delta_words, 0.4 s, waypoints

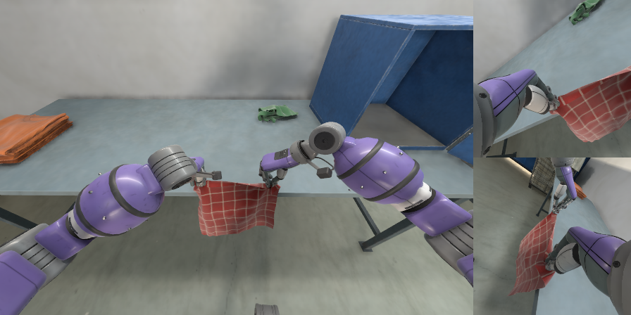R 108 423 307, 0 100 0, -97 0 26, 0, tips 15 39 125, 21 50 125, 5 49 126, -13 47 122. L -116 423 306, 1 100 0, 10 0 -100, 0, tips 15 -46 124, 23 -48 125, 4 -50 127, -13 -47 122. Base. Head 0 45. Camera 1306, 0 71 71, 100 0 0

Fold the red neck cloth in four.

R away 1 tipaway 0t507545472i496473485m500487492r500500500 L away 1 tipaway 0t502482492i496511495m500509496r500500500 B610500500
